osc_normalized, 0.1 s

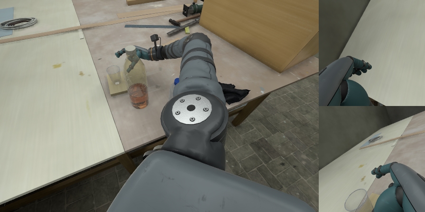R 441 -545 120, 60 68 -42, 79 -59 16, 96, tips 15 -12 123, 24 106 124, 7 106 126, -10 40 66, -22 40 59. L 522 -24 286, 0 0 -100, -100 0 0, 96, tips 15 12 123, 21 -106 124, 4 -106 125, -13 -107 122, -28 -104 102. Camera 80 -73 530, 20 -56 -80, -94 -35 0

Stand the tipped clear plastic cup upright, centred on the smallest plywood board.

[-0.017, -0.017, 0.029, 0.000, 0.000, 0.000, -1.00, 0.000, 0.000, 0.000, 0.000, 0.000, 0.000, 0.000, 0.000, 0.000, 0.000, 0.000, 0.000, 0.000, 0.000, 0.000, 0.000, 0.000, 0.000, 0.000, 0.000, 0.000, -1.00, 0.000, 0.000, 0.000, 0.000, 0.000, 0.000, 0.000, 0.000, 0.000, 0.000, 0.000, 0.000, 0.000, 0.000, 0.000]
